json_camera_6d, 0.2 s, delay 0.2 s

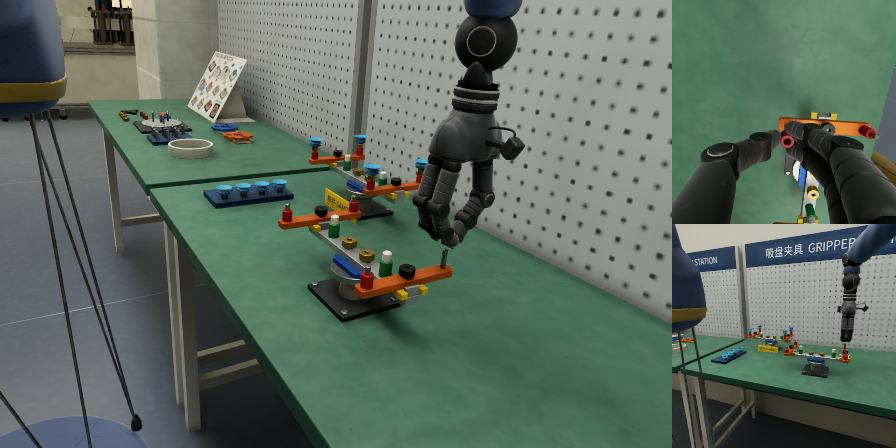R 172 8 739, -8 92 38, -86 13 -49, 4, tips 0 -14 177, 15 11 178, -15 14 179. Base. Camera 446, 6 -92 -38
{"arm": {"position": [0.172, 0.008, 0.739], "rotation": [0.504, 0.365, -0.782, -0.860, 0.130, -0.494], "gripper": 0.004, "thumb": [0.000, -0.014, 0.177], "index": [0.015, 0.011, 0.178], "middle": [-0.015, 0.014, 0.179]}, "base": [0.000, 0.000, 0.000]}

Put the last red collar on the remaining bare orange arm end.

{"arm": {"position": [0.171, 0.019, 0.743], "rotation": [0.504, 0.371, -0.780, -0.859, 0.119, -0.498], "gripper": 0.000, "thumb": [0.000, -0.007, 0.174], "index": [0.015, 0.008, 0.177], "middle": [-0.015, 0.008, 0.176]}, "base": [0.000, 0.000, 0.000]}
